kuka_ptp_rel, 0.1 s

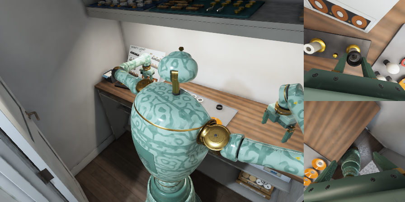R joints 126 74 -97 124 -118 129 -152, 370 -335 1087, -2 0 -100, -39 -92 1, 110. L joints 114 98 -109 90 122 -104 47, 340 622 938, 0 -1 -100, 38 -92 2, 42. Torso joints 300. Base. Camera -362 -483 1772, 42 66 -63, 79 -60 -10

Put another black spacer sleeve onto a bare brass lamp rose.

L: PTP_REL {A1 0.00, A2 0.29, A3 0.18, A4 0.01, A5 0.03, A6 -0.23, A7 -0.16}
L: GRIP(38.2)
